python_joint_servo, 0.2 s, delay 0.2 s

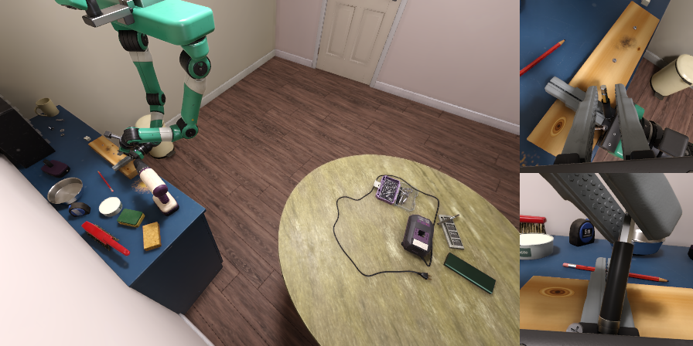R joints -32 -3 63 -128 -44 -43, 414 -97 89, 100 -2 0, -2 -100 0, 1. L joints -22 15 99 -142 85 -22, 348 -101 155, 14 -71 -69, -80 -49 34, 20. Torso joints 306. Base. Camera 612 966 1017, -50 -37 -78, -58 81 -2
right.servo_j([-0.560, -0.057, 1.094, -2.232, -0.765, -0.747])
right.gripper.move(0.001)
left.servo_j([-0.384, 0.261, 1.724, -2.483, 1.486, -0.387])
left.gripper.move(0.020)
torso.move(0.306)
base.move(0.000, 0.000, 0.000)

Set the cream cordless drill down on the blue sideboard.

right.servo_j([-0.560, -0.057, 1.095, -2.231, -0.764, -0.749])
right.gripper.move(0.005)
left.gripper.move(0.011)
